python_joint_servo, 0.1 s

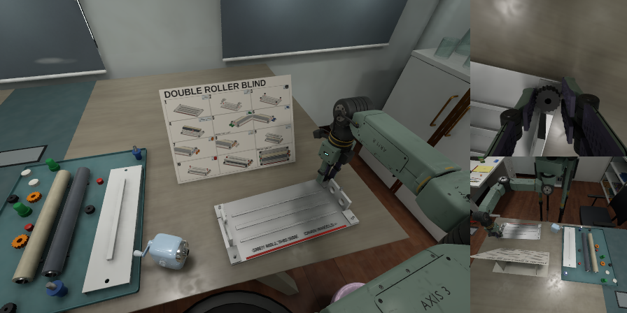R joints 73 93 -93 88 -87 88 -18, 721 -273 784, 0 0 -100, 54 -84 0, 29. Torso joints 610. Base. Head 2 45. Camera 238 3 1342, 71 2 -70, 3 -100 0
arm.servo_j([1.271, 1.618, -1.615, 1.537, -1.520, 1.531, -0.307])
arm.gripper.move(0.029)
torso.move(0.610)
base.move(0.000, 0.000, 0.000)
head.move(0.031, 0.780)

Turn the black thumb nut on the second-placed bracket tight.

arm.servo_j([1.271, 1.615, -1.612, 1.538, -1.525, 1.535, -0.829])
arm.gripper.move(0.037)
head.move(0.033, 0.781)
